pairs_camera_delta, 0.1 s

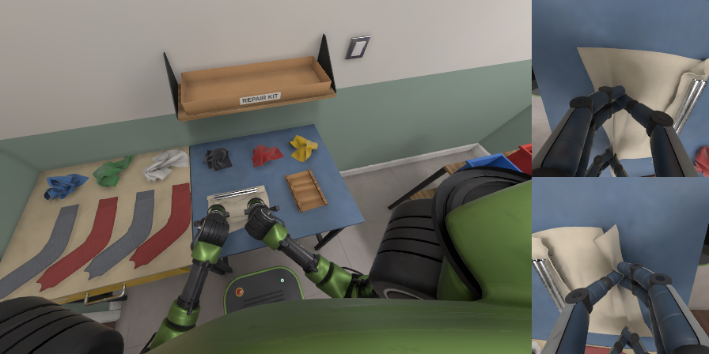R -38 171 816, -3 41 91, 20 90 -40, 0, tips 0 -6 146, 12 4 147, -12 5 147. L -179 193 801, -3 41 91, -24 -89 39, 0, tips 0 3 145, 12 -2 146, -12 -1 147. Base. Camera 1604, 0 -53 -85

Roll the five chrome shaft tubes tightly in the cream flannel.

R: position x=-1 y=-5 z=-5 rotation rx=+2.0 ry=-0.4 rz=+0.3 grip=+1 thumb thumb_x=+0 thumb_y=+18 thumb_z=-10 index index_x=+0 index_y=-15 index_z=-8 middle middle_x=+0 middle_y=-15 middle_z=-8 | L: position x=+0 y=-5 z=-4 rotation rx=+2.0 ry=-0.2 rz=+0.7 thumb thumb_x=+0 thumb_y=-15 thumb_z=-8 index index_x=+0 index_y=+11 index_z=-5 middle middle_x=+0 middle_y=+14 middle_z=-7 | base forward=+0 left=+0 turn_left=+0.0
